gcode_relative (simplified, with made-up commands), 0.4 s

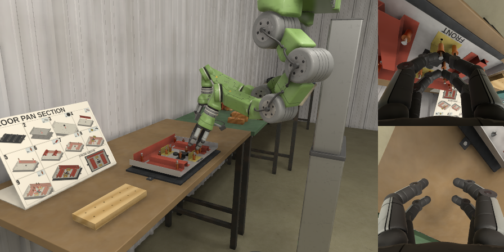R 493 -196 969, 0 0 -100, 72 69 0, 43, tips 19 -30 147, 18 30 147, -18 29 146, -18 -29 146. L 405 117 939, 36 21 -91, -50 87 0, 4, tips 18 9 147, 18 -11 146, -18 -5 146, -18 8 146. Base. Camera -124 1178 1352, 45 -85 -27, -88 -47 2

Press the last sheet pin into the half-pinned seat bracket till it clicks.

T1 G91 G1 X0.0 Y0.0 Z0.0 A0.0 B0.0 C0.0 S42.9
T2 G91 G1 X-0.2 Y0.4 Z-3.7 A0.0 B0.1 C0.5 S0.0
